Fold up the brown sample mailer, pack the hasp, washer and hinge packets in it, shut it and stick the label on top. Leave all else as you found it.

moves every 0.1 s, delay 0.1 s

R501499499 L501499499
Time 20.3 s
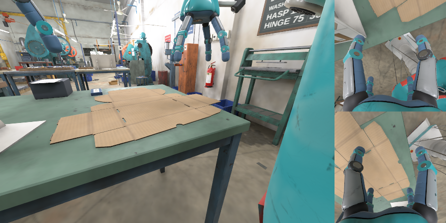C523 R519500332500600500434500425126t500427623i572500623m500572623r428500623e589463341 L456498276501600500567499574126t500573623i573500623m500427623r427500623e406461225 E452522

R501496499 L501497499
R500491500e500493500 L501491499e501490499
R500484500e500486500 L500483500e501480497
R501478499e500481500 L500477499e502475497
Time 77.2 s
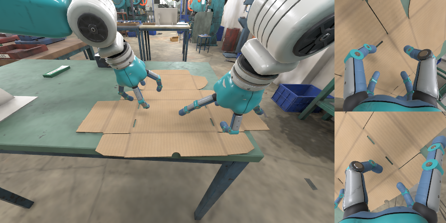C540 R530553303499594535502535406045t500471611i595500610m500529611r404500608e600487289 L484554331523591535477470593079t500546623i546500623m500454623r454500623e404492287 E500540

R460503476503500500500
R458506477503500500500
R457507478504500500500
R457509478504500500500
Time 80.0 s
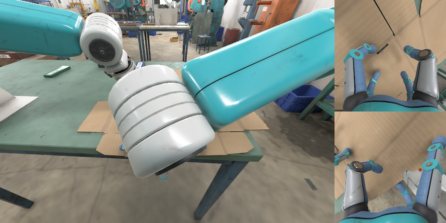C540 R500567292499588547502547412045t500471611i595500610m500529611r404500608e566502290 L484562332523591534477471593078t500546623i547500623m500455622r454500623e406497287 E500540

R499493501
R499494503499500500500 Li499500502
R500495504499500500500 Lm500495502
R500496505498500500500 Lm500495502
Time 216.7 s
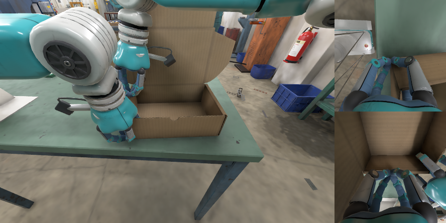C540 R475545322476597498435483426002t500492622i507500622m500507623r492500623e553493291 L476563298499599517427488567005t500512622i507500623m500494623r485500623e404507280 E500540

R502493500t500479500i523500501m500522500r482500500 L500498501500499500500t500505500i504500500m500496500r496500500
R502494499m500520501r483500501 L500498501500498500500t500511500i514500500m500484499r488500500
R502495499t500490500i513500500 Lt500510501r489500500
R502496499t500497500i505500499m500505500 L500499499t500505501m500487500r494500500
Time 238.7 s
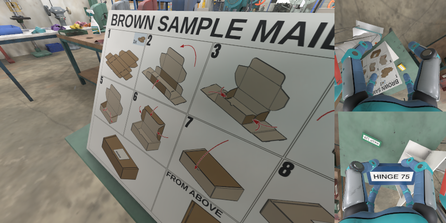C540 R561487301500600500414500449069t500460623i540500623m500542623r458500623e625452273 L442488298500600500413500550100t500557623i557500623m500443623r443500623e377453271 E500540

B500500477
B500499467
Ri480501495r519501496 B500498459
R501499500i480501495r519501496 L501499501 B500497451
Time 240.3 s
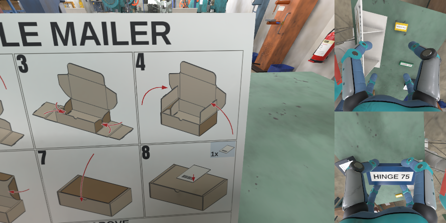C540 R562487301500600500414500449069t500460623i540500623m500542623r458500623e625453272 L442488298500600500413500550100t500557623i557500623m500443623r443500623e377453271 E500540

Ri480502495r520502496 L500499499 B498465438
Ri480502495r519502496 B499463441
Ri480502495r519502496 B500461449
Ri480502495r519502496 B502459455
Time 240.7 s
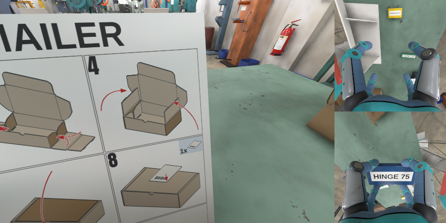C540 R562487301500600500414500449069t500460623i540500623m500542623r458500623e625453272 L443488298500600500413500550100t500557623i557500623m500443623r443500623e377453271 E500540

Ri480502495r519502496 B503458461
Ri480502495r520502496 B505456479
R499499501i480502495r519502496 B505455492
Ri480502495r519502496
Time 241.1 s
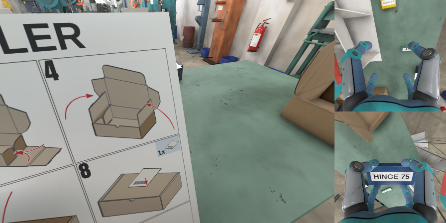C540 R562487301500600500414500449069t500460623i540500623m500542623r458500623e625453272 L443488298500600500413500550100t500557623i557500623m500443623r443500623e377453271 E500540

Ri480502495r519502496 L498498498
R499497498i480502495r519502496 L499498497
Ri480502495r520502496
R500498499i480502495r520502496
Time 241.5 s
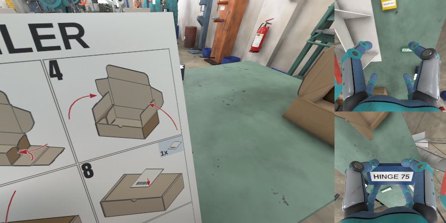C540 R562487301500600500414500449069t500460623i540500623m500542623r458500623e625453273 L442488298500600500413500550100t500557623i557500623m500443623r443500623e377453271 E500540

Ri480502495r519502496
Ri480502495r519502496
Ri480502495r519502496
Ri480502495r520502496
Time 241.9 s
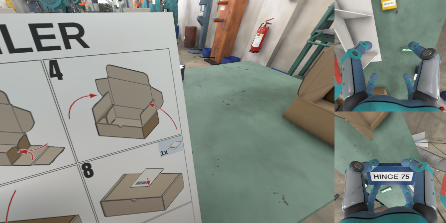C540 R562487301500600500414500449069t500460623i540500623m500542623r458500623e625453273 L442488298500600500413500550100t500557623i557500623m500443623r443500623e377453271 E500540

Ri480502495r520502496
R513502495500497500500i480502495r519502496 B500500500
R541510487500491500500i480502495r519502496
R564516478501487500500i480502495r520502496
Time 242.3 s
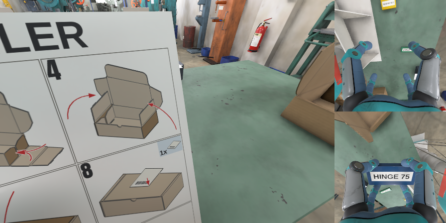C540 R570489299500600500417500445069t500460623i540500623m500542623r458500623e631454266 L443488298501600499413501550100t500557623i557500623m500443623r443500623e377453271 E500540

R565519482500484500500i480502495r520502496 L498497496500499500500
R559521490500484500500i480502495r519502496 L496500498500499500500
R556523492500486500500i480502495r519502496 L498500499
R553524493500487499500i480502495r519502496 L502498499
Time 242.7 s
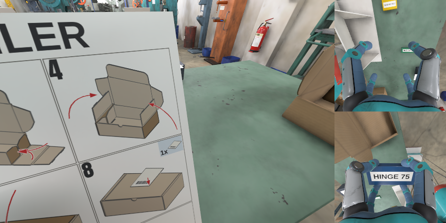C540 R595499294499600500431499427069t500460623i540500623m500542623r458500623e644453241 L442488297500600500413500549100t500557623i557500623m500443623r443500623e377453270 E500540

R546526501500488499500i480502495r520502496 L503498500500501500500
R537528512500488500500i480502495r520502496
R532530521500488500500i480502495r519502496
R530532526500488499500i480502495r519503496e500513513
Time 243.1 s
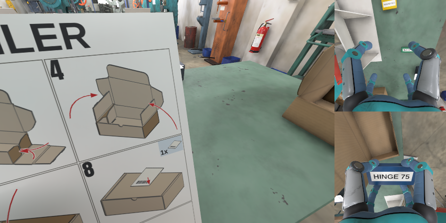C540 R613512298499600500445499416069t500460623i540500623m500542623r458500623e646455235 L442488298500600500413501550100t500557623i557500623m500443623r443500623e377453271 E500540

R530534529500488499500i480502495r519503496
R528535530501489499500i480502495r520503496
R525538528500490500500i480503495r520503496 L500499500
R520538523500491500500i480503495r519503496
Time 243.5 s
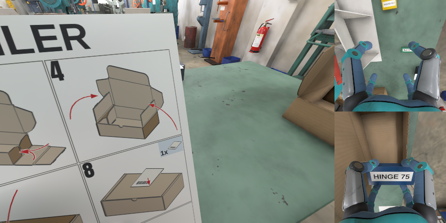C540 R625528312500600499460499408069t500460623i540500623m500542623r458500623e645464243 L442488298500600500413501550100t500557623i557500623m500443623r443500623e377453271 E500540

R514538516501494500500i480503495r519503496
R508530509501496499500i480503495r519503496
R503514503i480503495r520503496
Ri480503495r520503496
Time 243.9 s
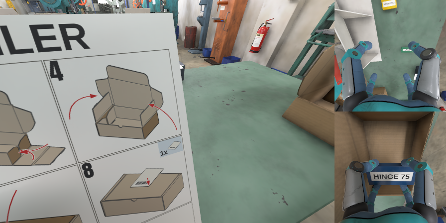C540 R629541317500600500466500406069t500460623i540500623m500542623r458500623e643471248 L442488298500600500413501550100t500557623i557500623m500443623r443500623e377453271 E500540

Ri480503495r520503496
Ri480503495r519503496
R499498500i480503495r519503496
R499500500i480503495r519503496
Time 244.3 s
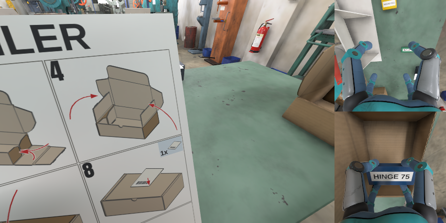C540 R629541317500600500466500406069t500460623i540500623m500542623r458500623e643471248 L442488298500600500413501550100t500557623i557500623m500443623r443500623e377453271 E500540

R499516499i480503495r520503496
R498535498t500512498i480503495r520503496
R498540499i480503495r520503496
R498534499i480503495r519503496
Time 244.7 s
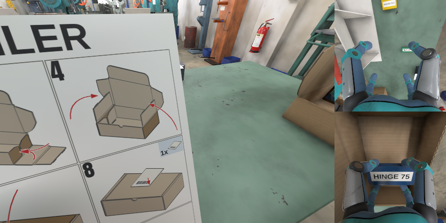C540 R628553317500600500466500406069t500460623i540500623m500542623r458500623e642477250 L442488298500600500413501550100t500557623i557500623m500443623r443500623e377453271 E500540

R499525498i480503495r519503496
R499518499i480503495r519503496
R500512499i480503495r519503496
R500508499t500510498i484502496m500483496r516503497
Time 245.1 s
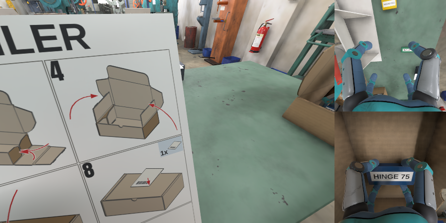C540 R628563317500600500466500406069t500460623i540500623m500542623r458500623e641483251 L442488298500600500413501550100t500557623i557500623m500443623r443500623e377453271 E500540

R500504499t500504499i494501499m500493499r506501499
Rt500499500i501500500m500501500r499500500
Rt500498500i502500500m500502500r498500500
Rt500497500i503500500m500503500r497500500
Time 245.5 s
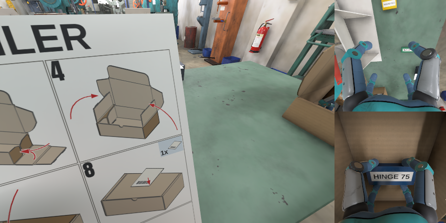C540 R628564317500600500466500406073t500458623i541500623m500544623r456500623e641483251 L442488298500600500413501550100t500557623i557500623m500443623r443500623e377453271 E500540

R500499499t500496500i504500500m500504500r496500500
Rt500489500i512500500m500511500r489500500
Rt500489500i512500500r491500500
Rt500493500i508500500m500505500r494500500
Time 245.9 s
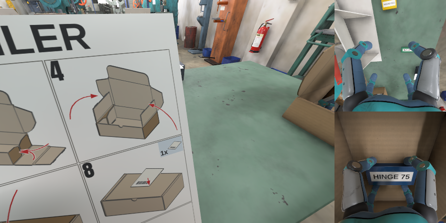C540 R628564317500600500466500406090t500449623i550500623m500552623r448500623e641483251 L442488298500600500413501550100t500557623i557500623m500443623r443500623e377453271 E500540

Rt500498500r499500500
hold
R500494499
R500488499
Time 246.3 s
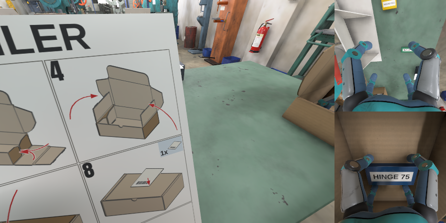C540 R628563317500600500466500406093t500447623i553500623m500553623r447500623e641483251 L442488298500600500413501550100t500557623i557500623m500443623r443500623e377453271 E500540

R500481500
R500475500e503485498
R500470500e503483498
R500467500e503483496
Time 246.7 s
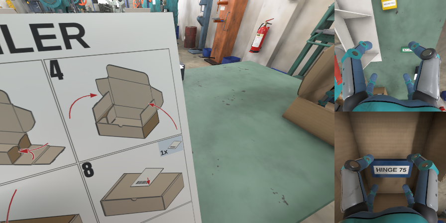C540 R628553317500600500466500406093t500447623i553500623m500553623r447500623e642477250 L442488298500600500413501550100t500557623i557500623m500443623r443500623e377453271 E500540

R500463500
R500461500
R500472500
hold
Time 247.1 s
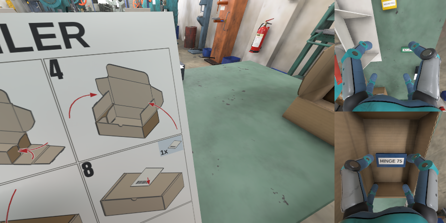C540 R628539317500600500466500406093t500447623i553500623m500553623r447500623e644470248 L442488298500600500413501550100t500557623i557500623m500443623r443500623e377453271 E500540

R500498499
hold
hold
hold
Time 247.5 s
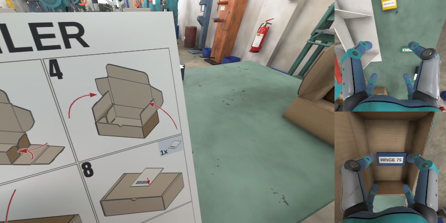C540 R628539317500600500466500406093t500447623i553500623m500553623r447500623e644470248 L442488298500600500413501550100t500557623i557500623m500443623r443500623e377453271 E500540

R495479487500503501500t500496500i504500500m500504500r496500500 L471501489500497500500
R490459474500506501500 L442504478500494500500
R484450468501507500500 L433507472501494500500
R482453470500507500500 L441510476500495500500
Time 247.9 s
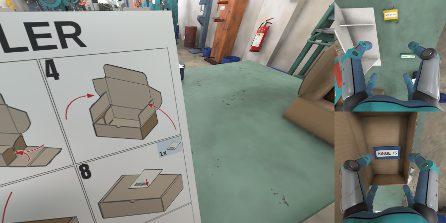C540 R624526308500600501460501409100t500443623i556500623m500557623r444500623e646461240 L423490291501600500410500544100t500557623i557500623m500443623r443500623e364453252 E500540

R483460475500508500500 L456514484499496501500
R481463478500509500500 L467517489500497501500
R477465478499509501500 L477523491500498500500
R476468479499509501500 L484529493500498500500
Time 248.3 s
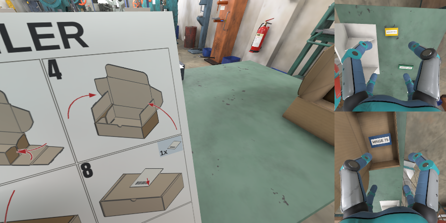C540 R616510297500600500448500414101t500443623i557500623m500557623r443500623e646452232 L408498285501600500408501540100t500557623i557500623m500443623r443500623e358450233 E500540

R475472483500509500500 L490538496
R471474487500509500500 L491547497
R465476492500510501500 L492557497
R459477497500511501500 L494564497
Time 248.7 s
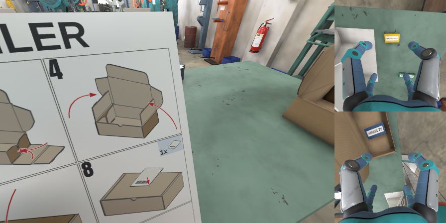C540 R603499291500600501437501423101t500443623i557500623m500557623r443500623e645450233 L403519284501600500408501538100t500557623i557500623m500443623r443500623e356453230 E500540

R454479503499512501500e492507540 L496570498e498526513
R449480509499512500500e485507551 L497570499500499501500e498531517
R445482513500512500500 L499544499
R442485516500513501500 L500514499501500500500
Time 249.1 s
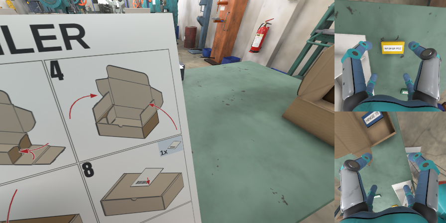C540 R582490294500600500424501435101t500443623i557500623m500557623r443500623e639453253 L402546283500600499407500538100t500557623i557500623m500443623r443500623e356464235 E500540

R440487518500514501500 L500499499
R442490519500513500500e457495552
R462494513500508500500e471491529
R487498504
